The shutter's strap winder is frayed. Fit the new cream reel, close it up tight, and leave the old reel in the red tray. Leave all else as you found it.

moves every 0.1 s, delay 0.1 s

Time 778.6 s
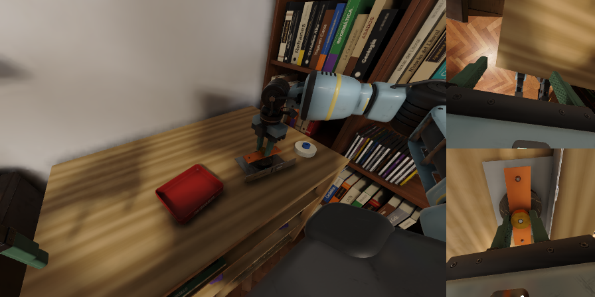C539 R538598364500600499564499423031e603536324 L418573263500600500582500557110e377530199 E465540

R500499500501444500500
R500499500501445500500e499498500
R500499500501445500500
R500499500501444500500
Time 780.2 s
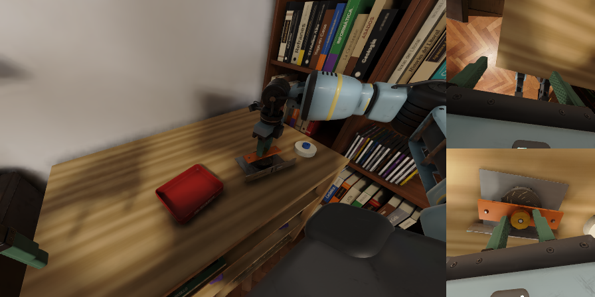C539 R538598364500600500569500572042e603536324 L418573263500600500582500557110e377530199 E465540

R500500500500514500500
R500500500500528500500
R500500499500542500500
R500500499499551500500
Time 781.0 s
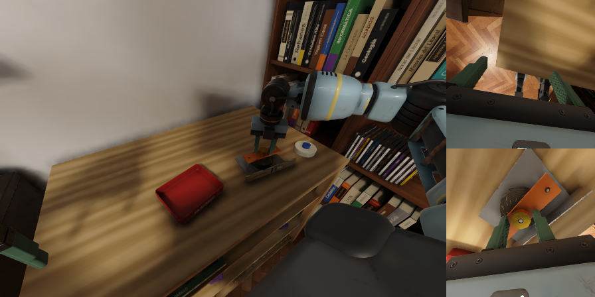C539 R538598364500600500596500471042e603536324 L418573263500600500582500557110e377530199 E465540

R500500500499555501500
R500500500500555500500
R500501500500555500500
R500500500500555500500e499498500
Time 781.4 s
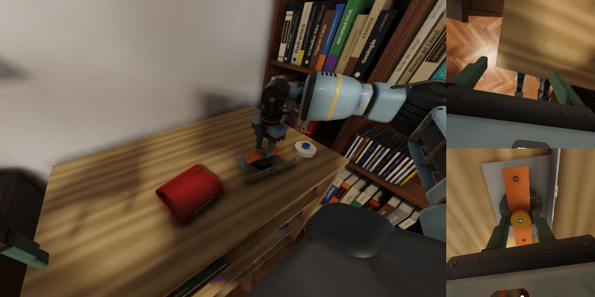C539 R537598364500600500543500410042e603536324 L418573263500600500582500557110e377530199 E465540

R500500500499556500500
R500499500499556501500
R500500500500555501500
R500500500500555500500e499498500
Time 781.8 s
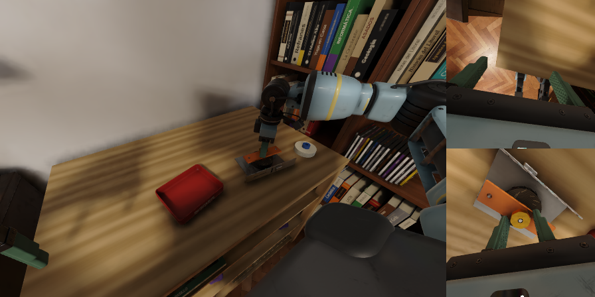C539 R538598364500600500462500408042e603536324 L418573263500600500582500557110e377530199 E465540

R500500500499555500500
R500500500500555500500
R500500500500556500500e501498499
R500500500499556500500
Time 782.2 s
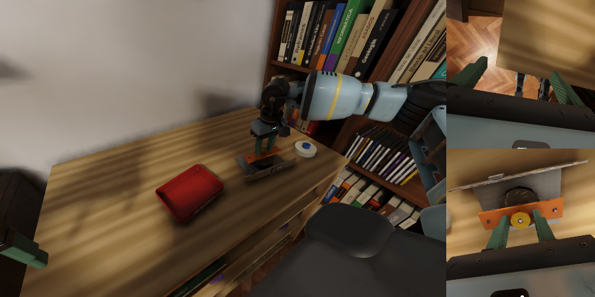C539 R538598364500600500406500465042e603536324 L418573263500600500582500557110e377530199 E465540

R500500500499555501500
R500501500500555500500e501498499
R500500500500555500500
R499499500500555500500
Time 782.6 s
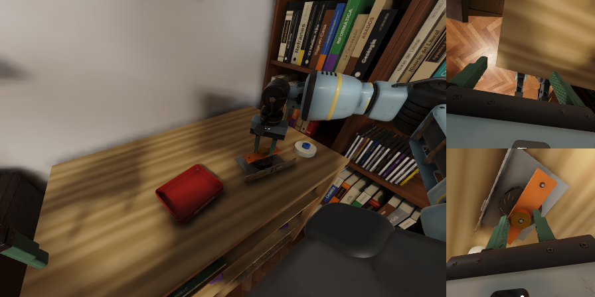C539 R538598364500600500411500546042e603535324 L418573263500600500582500557110e377530199 E465540

R500500500499556500500
R500500500499554501500e499497500
R500500500500547501500
R500500500500536500500
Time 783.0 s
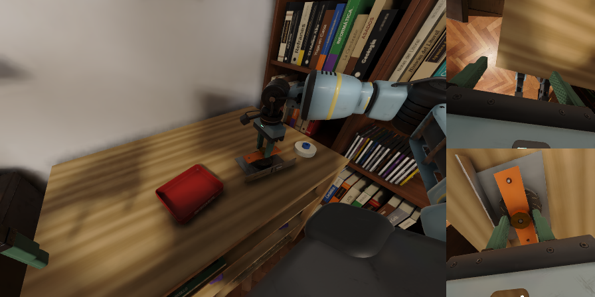C539 R537598364500600500472500596042e603535324 L418573263500600500582500557110e377531199 E465540

R500500500499521500500
R500500500
hold
hold
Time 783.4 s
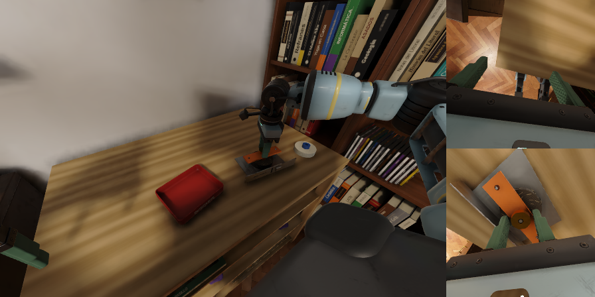C539 R537598364500600500497500600042e603535324 L418573263500600500582500557110e377530199 E465540

R500500500501500500460
R500500500501498500460
R500499500500485499460
R500499500500471499500
R500499500500458500500
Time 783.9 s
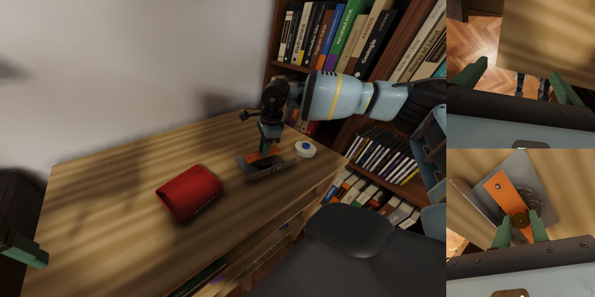C539 R537598364500600500488500599031e603535324 L418573263500600500582500557110e377530199 E465540

R500499500500449500500e499498500
R500499500501446500500
R500499500501445500500
R500499500501444500500
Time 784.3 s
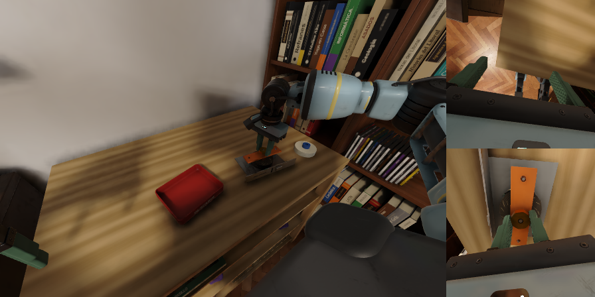C539 R538598364500600500427500568031e603535324 L418573263500600500582500557110e377530199 E465540

R500499500501444500500e500500500
R500499500501445500500
R500499500501445500500
R500499500501445500500e499499500
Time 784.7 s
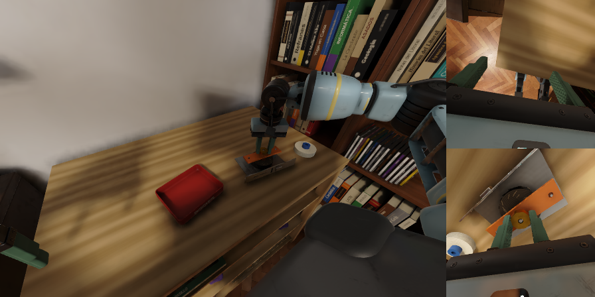C539 R538598364500600500400500491031e603536324 L418573263500600500582500557110e377530199 E465540

R500499500501444500500
R500499500501444500500
R500499500501445499500
R500499500501445499500e499497500
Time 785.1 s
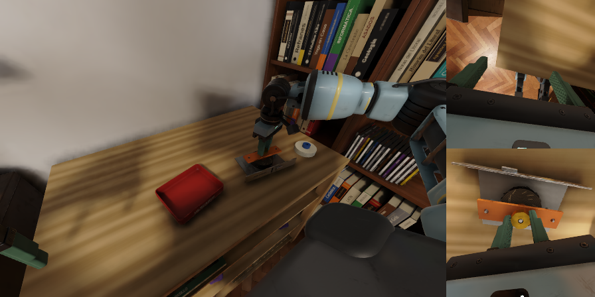C539 R538598364500600500439500420031e603535324 L418573263500600500582500557110e377530199 E465540

R500499500501444499500
R500499500501444499500
R500499500501445500500
R500499500501445500500
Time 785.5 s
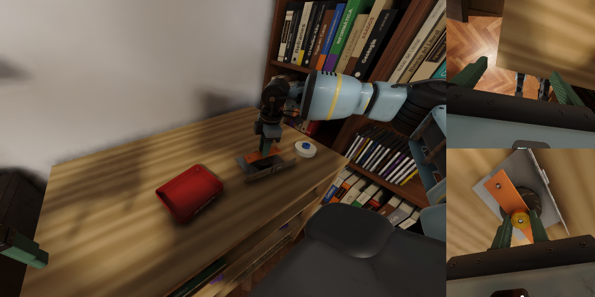C539 R538598364500600500518500402031e603536324 L418573263500600500582500557110e377530199 E465540

R500499500501444500500e501499499
R500499500501444500500
R500499500501445500500
R500499500501445500500
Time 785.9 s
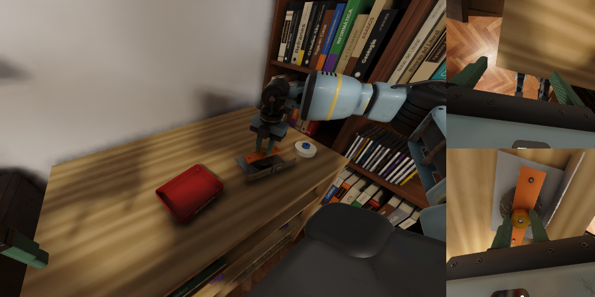C539 R538598364500600500585500447031e603536324 L418573263500600500582500557110e377530199 E465540

R500499500501445500500e501499499
R500499500501444500500
R500499500501446500500
R500499500501453500500
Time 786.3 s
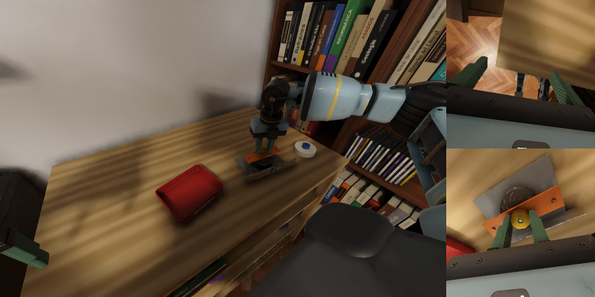C539 R538598364500600500596500526031e603537324 L418574263500600500582500557110e377531199 E465540

R500499500501463500500e500498499
R500499500500479500500
hold
hold
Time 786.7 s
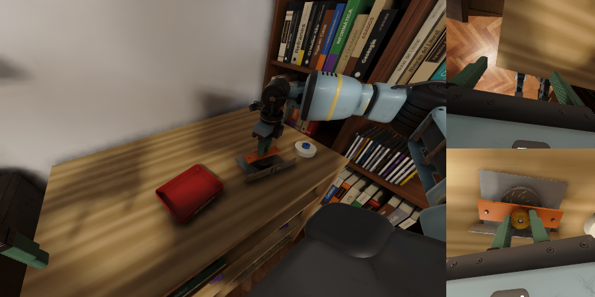C539 R538598364500600500569500572030e603536324 L418573263500600500582500557110e377530199 E465540

hold
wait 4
R500498500500500500512
hold
hold
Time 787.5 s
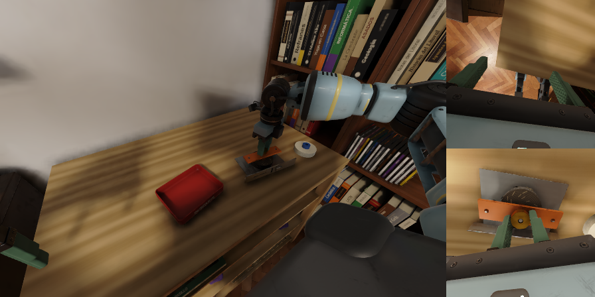C539 R538598364500600500569500573037e603536324 L418573263500600500582500557110e377530199 E465540

hold
R500501500500508500500
R500501500500521500500
R500500500500535500500
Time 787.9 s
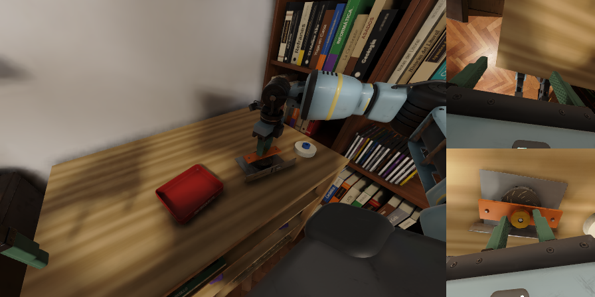C539 R538598364500600500572500569042e603536324 L418573263500600500582500557110e377530199 E465540

R500500500500547500500
R500500500500553500500e499498500
R500500500499555500500
R500500500499556501500
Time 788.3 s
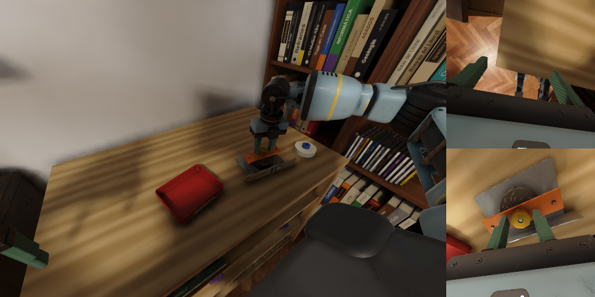C539 R538598364500600500599500512042e603536324 L418573263500600500582500557110e377530199 E465540

R500501500500556501500e501499499
R500500500500555500500
R500499500499555500500
R500500499499555500500e499498500
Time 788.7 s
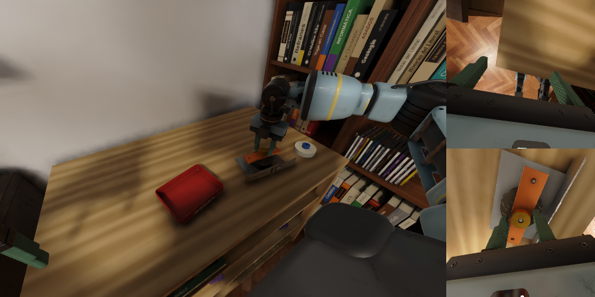C539 R537598364500600500576500435042e603536324 L418573263500600500582500557110e377530199 E465540

R500500500500556501500
R500500500500556501500
R500500500500555500500
R500500500499555500500e499498500
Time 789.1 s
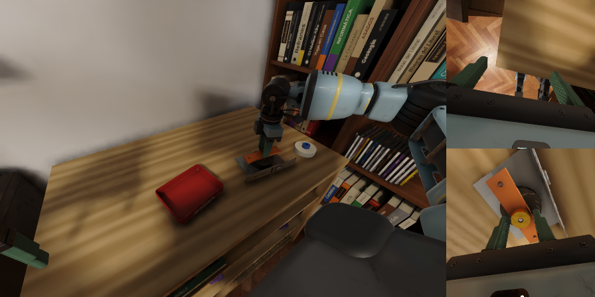C539 R538598364500600500503500400042e603536324 L418573263500600500582500557110e377530199 E465540

R500500500499555500500
R500500500500556500500
R500500500500556500500e501498499
R500500500500555501500
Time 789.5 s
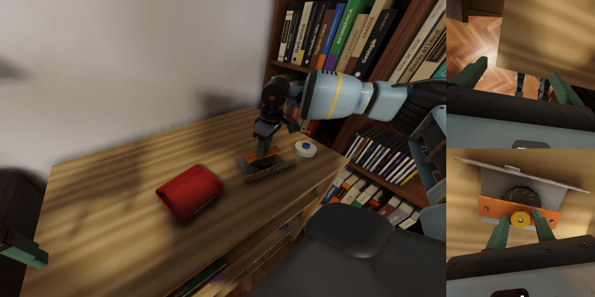C539 R538597364500600500428500431042e603536324 L418573263500600500582500557110e377530199 E465540

R500500500500555500500
R500501500499555500500e499497500
R500500500499555500500
R500499500500556501500
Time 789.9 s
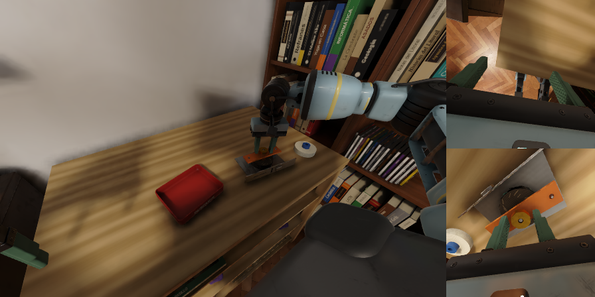C539 R538598364500600500400500506042e603535324 L418573263500600500582500557110e377530199 E465540

R500500500500556500500
R500500500500555500500
R500500500500555500500e499497500
R500500500499551501500
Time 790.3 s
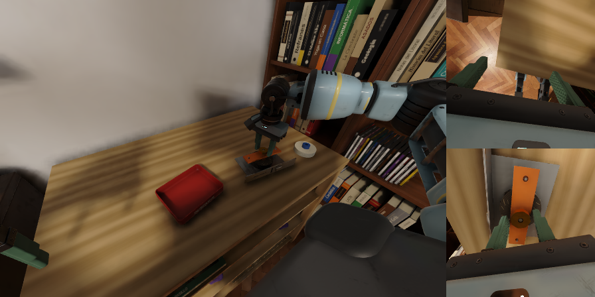C539 R537598364500600500437500578042e603535324 L418573263500600500582500557110e377530199 E465540

R499500500499542501500
R500500500500528500500
R500500500500513500500
hold
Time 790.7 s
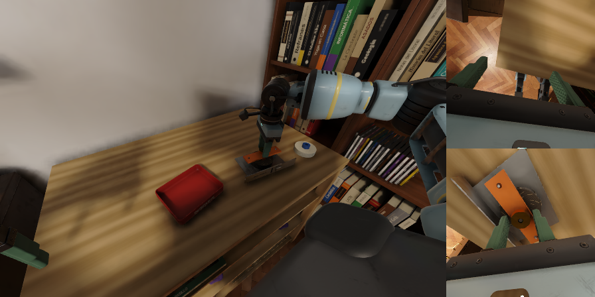C539 R537598364500600500494500600042e603535324 L418573263500600500582500557110e377530199 E465540

hold
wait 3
R500501500
hold
hold
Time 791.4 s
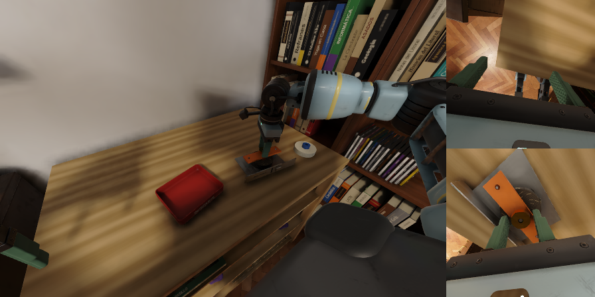C539 R537598364500600500497500600042e603535324 L418573263500600500582500557110e377530199 E465540

hold
R500500500500506500500
R500501500500512500460
R500501500500509500460
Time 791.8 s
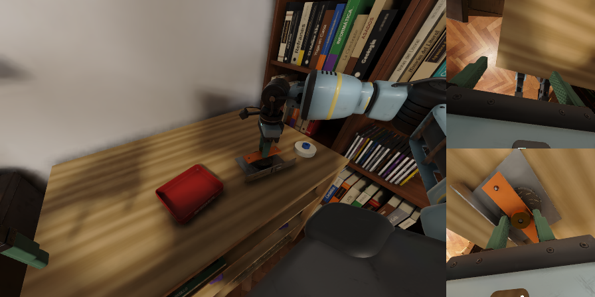C539 R537598364500600500503500600042e603535324 L418573263500600500582500557110e377530199 E465540

R500500500500503500465
hold
R500500500500498500500
R500500500500486500500
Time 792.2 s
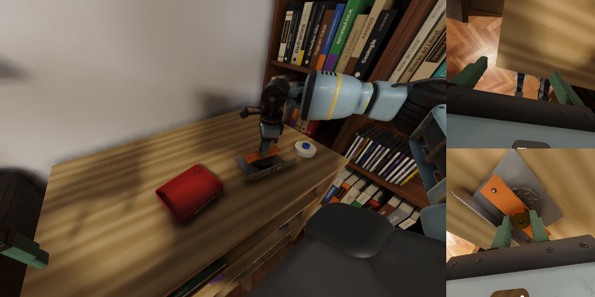C539 R537598364500600500508500600031e603535324 L418573263500600500582500557110e377530199 E465540

R500500500500473500500e499497500
R500500500501460500500
R500500500501452499500
R500500500501448499500
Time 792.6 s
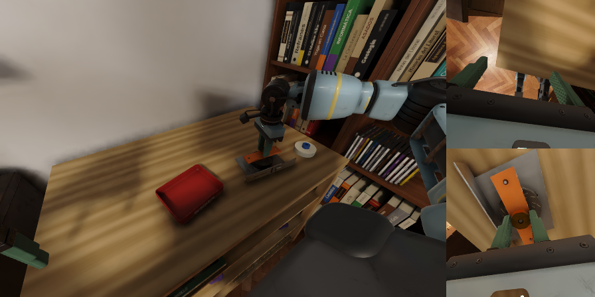C539 R537598364500600500463500593031e603535324 L418573263500600500582500557110e377530199 E465540

R500500500501447500500e501499499
R500500500500447500500
R500500500501448500500
R500500500501448500500
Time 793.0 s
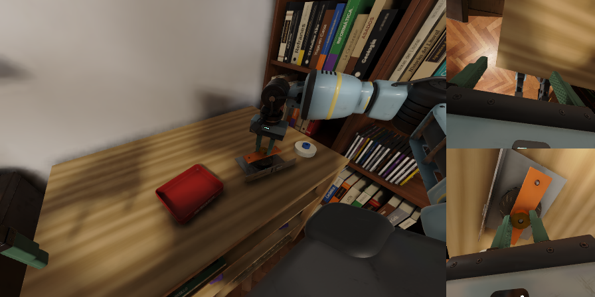C539 R538598364500600500408500539031e603535324 L418573263500600500582500557110e377530199 E465540

R500500500500447500500e501499499
R500500500500447500500
R500500500501448499500
R500500500501448500500
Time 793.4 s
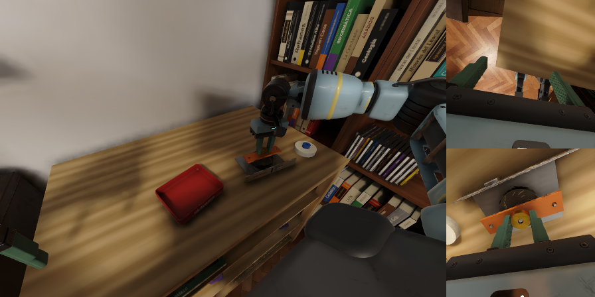C539 R538598364500600500407500463031e603535324 L418573263500600500582500557110e377530199 E465540

R500500500501447500500e500500500
R500500500501447499500
R500500500501447499500
R500500500501447499500
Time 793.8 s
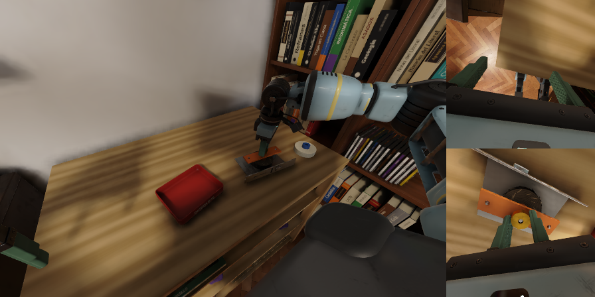C539 R538598364500600500461500408031e603536324 L418573263500600500582500557110e377530199 E465540

R500500500501448500500e499499500
R500500500501448500500
R500500500501447500500
R500499500501447500500
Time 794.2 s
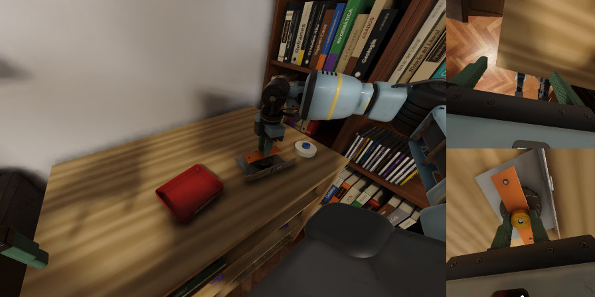C539 R538598364500600500538500407031e603536324 L418573263500600500582500557110e377530199 E465540

R500499500501448500500e499498500
R500499500501448500500
R500499500501447500500
R500499500501447500500
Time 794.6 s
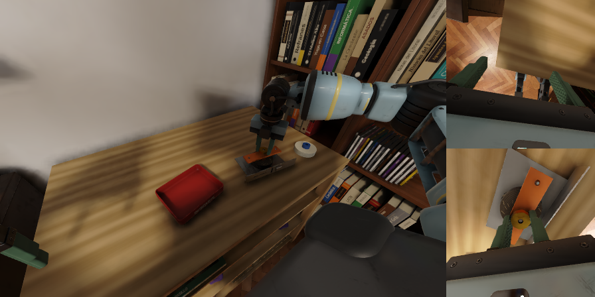C539 R538598364500600500592500461031e603536324 L418573263500600500582500557110e377530199 E465540

R500499500501448500500e499499500
R500499500500447500500
R500499500500448500500
R500499500501456500500
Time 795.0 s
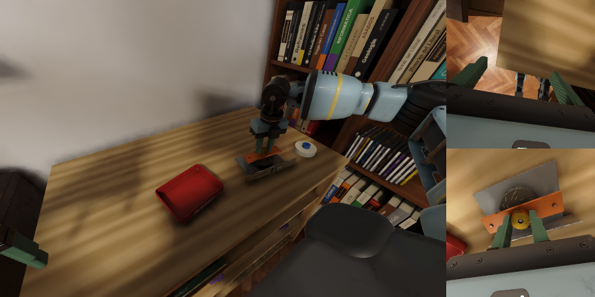C539 R538598364500600500592500538031e603536324 L418573263500600500582500557110e377530199 E465540

R500500500501466499500
R500500500500480499500
hold
hold
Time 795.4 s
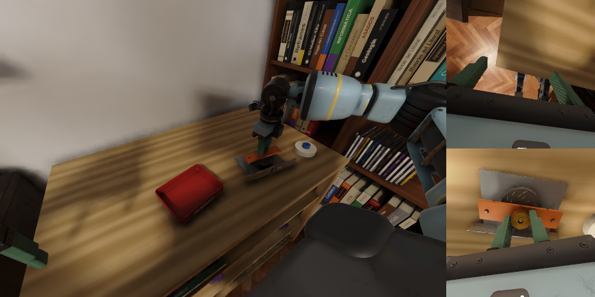C539 R538598364500600500569500573031e603537324 L418573263500600500582500557110e377530199 E465540

hold
R500500500500500500511
hold
hold
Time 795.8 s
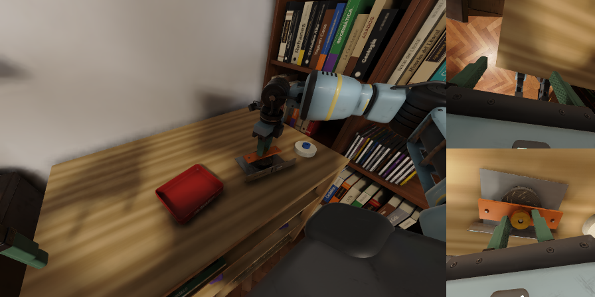C539 R537597364500600500568500573042e603537324 L418573263500600500582500557110e377530199 E465540

hold
R500500500500507500500e500495499
R500500500500520500500
R500499500500533500500
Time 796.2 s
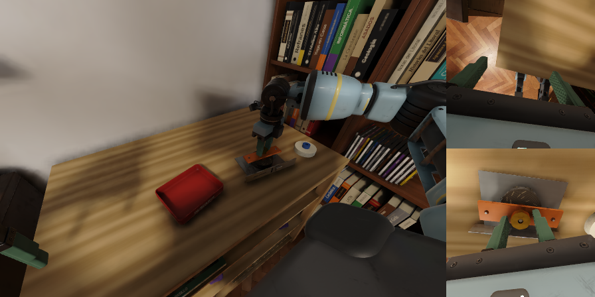C539 R537598364500600500574500567042e603536324 L418573263500600500582500557110e377530199 E465540

R500500499500544500500
R500500500500549500500
R500500500500551501500
R500500500500551501500e500497499
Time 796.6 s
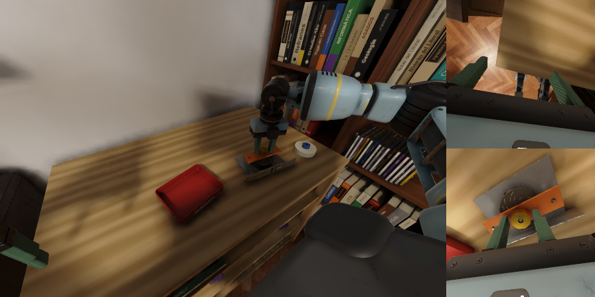C539 R537598364500600500600500508042e603536324 L418573263500600500582500557110e377530199 E465540

R501500500499551500500
R500499500499551500500
R500500500500551500500
R500500500500551501500
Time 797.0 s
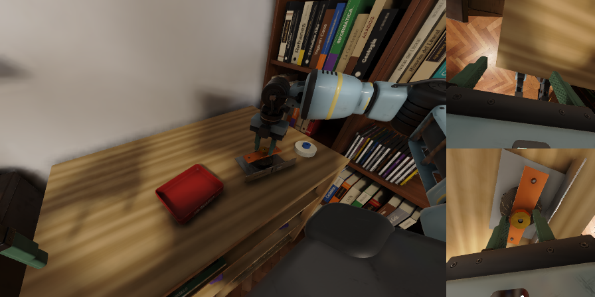C539 R538597364500600500577500436042e603536324 L418573263500600500582500557110e377530199 E465540

R500500500500551501500e501498499
R500501500500551500500
R500500500500551500500
R500500500499551501500e499498500
